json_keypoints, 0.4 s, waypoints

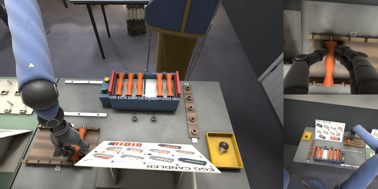R 956 -237 859, 19 6 -98, 30 -96 0, 19, tips 0 -21 176, 15 20 177, -15 21 177. Base. Camera 1013 112 1570, -52 -20 -83, -34 94 -2
{"arm": {"points": [933.3, -243.7, 976.7, 950.1, -217.8, 859.1, 961.8, -255.4, 859.1], "thumb": [0.0, -21.3, 175.7], "index": [15.2, 20.4, 177.4], "middle": [-15.2, 20.8, 177.3]}, "base": [0.0, 0.0, 0.000]}

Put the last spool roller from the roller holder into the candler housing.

{"arm": {"points": [933.3, -244.1, 991.6, 952.4, -225.6, 874.0, 959.4, -248.3, 874.0], "thumb": [0.0, 5.0, 163.1], "index": [15.2, -0.3, 169.7], "middle": [-15.2, 0.3, 169.5]}}
